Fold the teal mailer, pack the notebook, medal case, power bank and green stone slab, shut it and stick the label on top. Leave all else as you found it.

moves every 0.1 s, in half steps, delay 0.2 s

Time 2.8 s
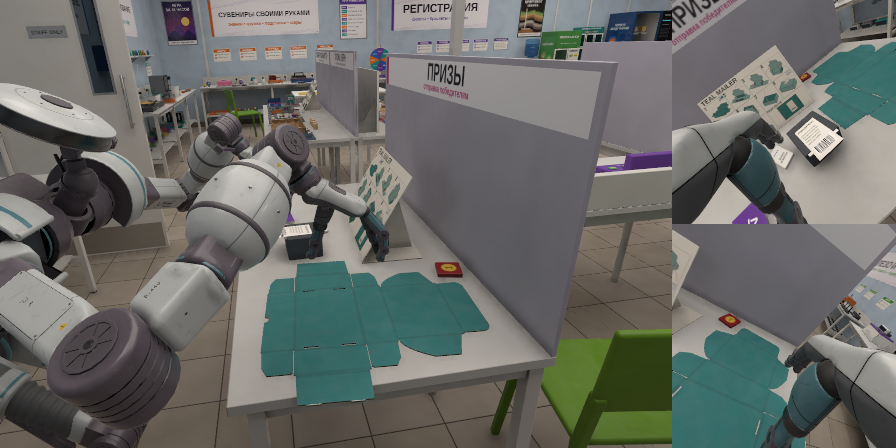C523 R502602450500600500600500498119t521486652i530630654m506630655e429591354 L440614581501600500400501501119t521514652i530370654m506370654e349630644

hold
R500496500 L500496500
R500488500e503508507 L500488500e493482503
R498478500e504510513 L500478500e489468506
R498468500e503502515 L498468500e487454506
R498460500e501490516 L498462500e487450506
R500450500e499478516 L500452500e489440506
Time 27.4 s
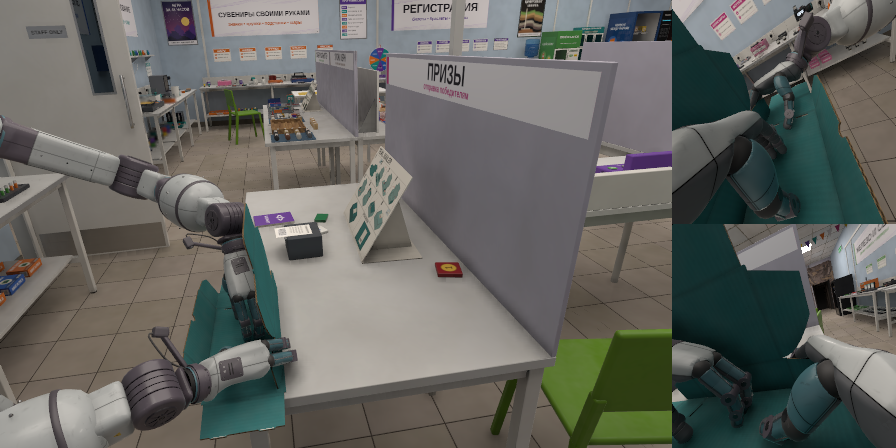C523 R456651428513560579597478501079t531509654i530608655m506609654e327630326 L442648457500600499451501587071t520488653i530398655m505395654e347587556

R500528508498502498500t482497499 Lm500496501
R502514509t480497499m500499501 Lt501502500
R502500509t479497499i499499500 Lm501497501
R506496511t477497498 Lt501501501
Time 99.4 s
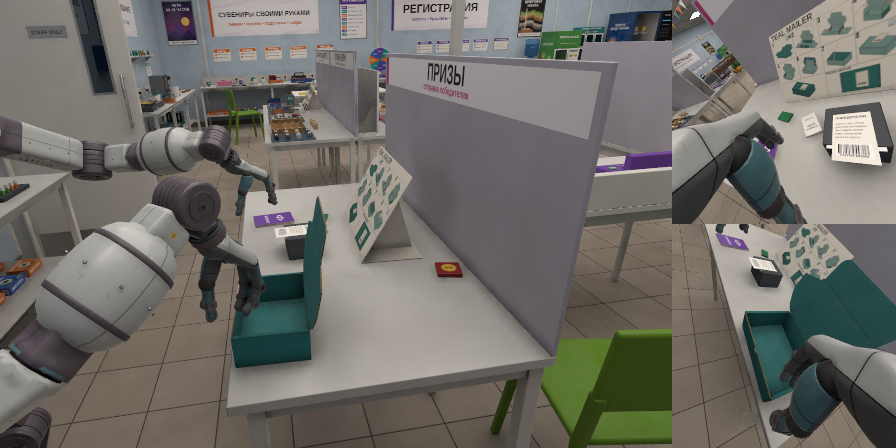C523 R442619427483597481563526573050t521523653i530593655m506593655e372607338 L433620583499600499438498421119t521514652i530372654m505370654e303581584

L517530622504430501500e578512464
L515532619504430503500e587506460
L516530617504432503500e598494458
L515530611506436503500e604482457
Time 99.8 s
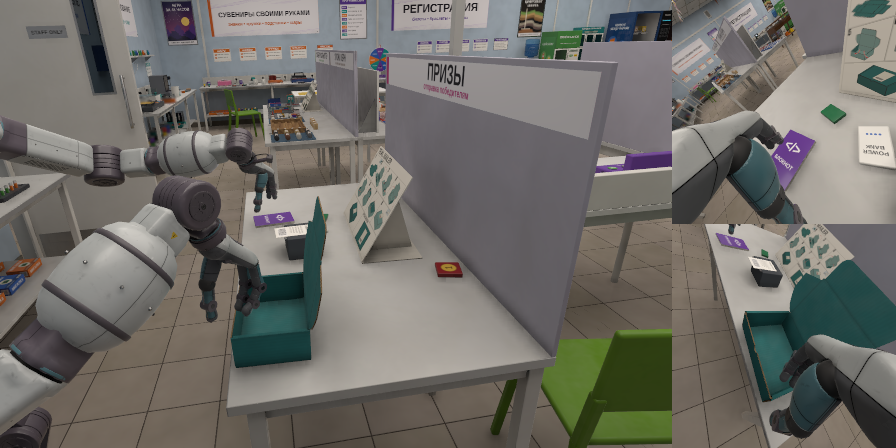C523 R442620427483597481563526573050t521523653i530593655m506593655e373607338 L436626611499600499489498401119t521514652i530372654m505370654e320584577

L510522571504458501500e576482468
L507508528504482501500e536490483
hold
hold
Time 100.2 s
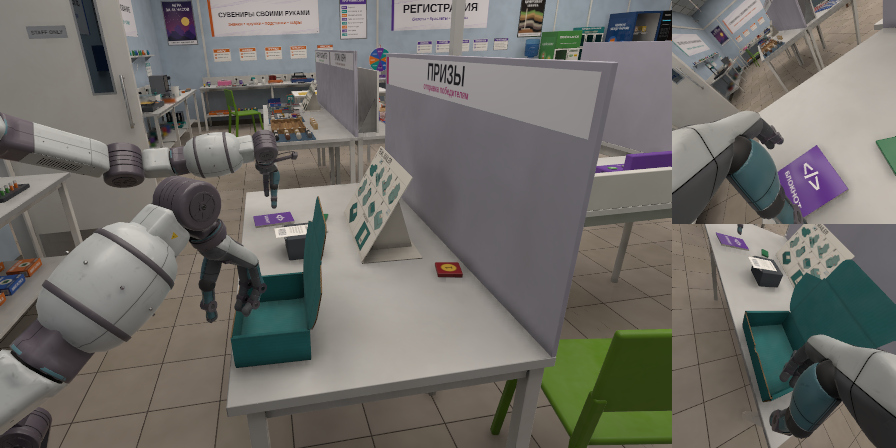C523 R443620427483597481563526573050t521523653i530593655m506593655e373607338 L438630630499600499525499403119t521514652i530372654m505370654e334581571

hold
hold
hold
L498500498
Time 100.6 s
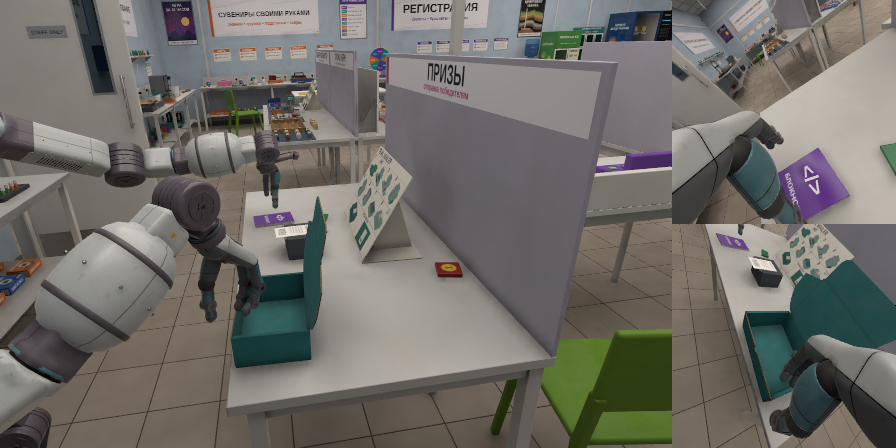C523 R442619427483597481563526573050t521523653i530593655m506593655e372607338 L438630630498600500525501403119t521514652i530372654m505370654e334581570

hold
hold
hold
hold
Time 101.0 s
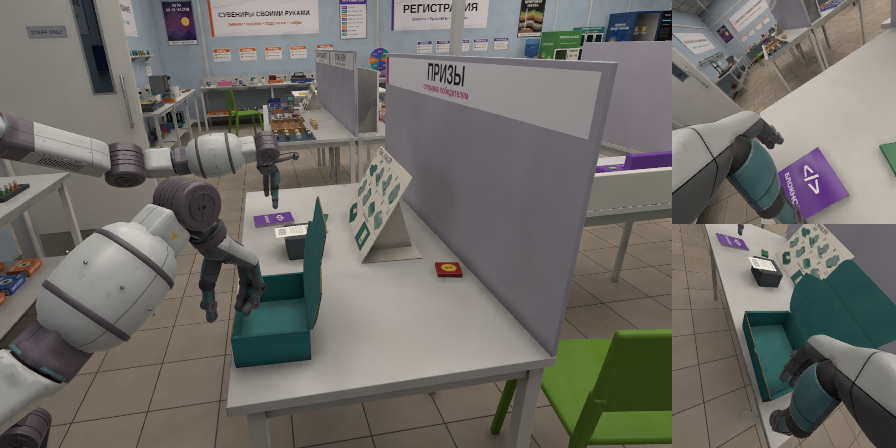C523 R442620427483597481563526573050t521523653i530593655m506593655e372607338 L438630629498600500525501403119t521514652i530372654m505370654e334581570

L500500500
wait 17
L497540504
L493580505
L493596503
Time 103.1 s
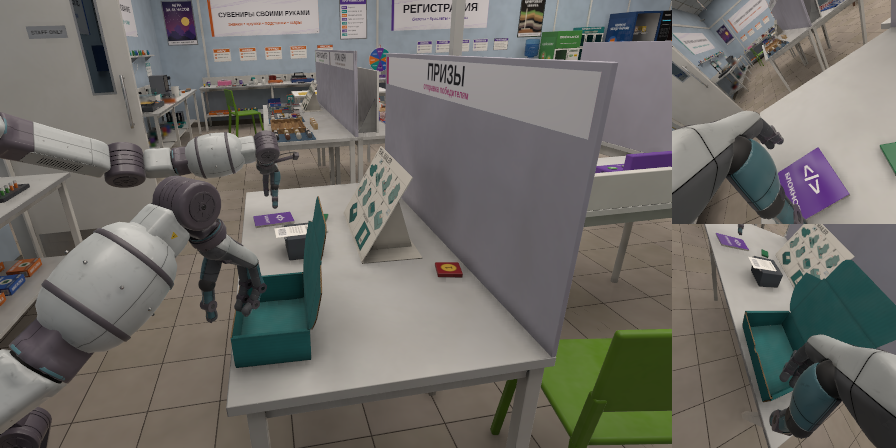C523 R442620427483597481563526573050t521523653i530593655m506593655e372607338 L438630629498600500525501403119t521514652i530372654m505370654e334582570

L498576502
L500552500
R500500500 L498538500
L498520500
